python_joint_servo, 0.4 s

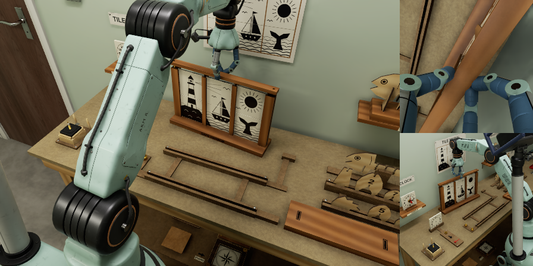R joints 3 30 58 1 86 4, 559 -27 257, -9 1 -100, 99 -12 -9, 19, tips 0 -25 147, 7 12 142, -7 12 142. Torso joints 201. Base. Camera -248 -314 754, 68 31 -66, 40 -91 -1
arm.servo_j([0.051, 0.529, 1.020, 0.012, 1.505, 0.064])
arm.gripper.move(0.019)
arm.move_thumb(0.000, -0.025, 0.147)
arm.move_index(0.007, 0.012, 0.142)
arm.move_middle(-0.007, 0.012, 0.142)
torso.move(0.201)
base.move(0.000, 0.000, 0.000)

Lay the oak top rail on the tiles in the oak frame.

arm.servo_j([0.051, 0.530, 1.044, 0.012, 1.479, 0.064])
arm.gripper.move(0.003)
arm.move_thumb(0.000, -0.008, 0.140)
arm.move_index(0.005, 0.003, 0.139)
arm.move_middle(-0.004, 0.002, 0.139)
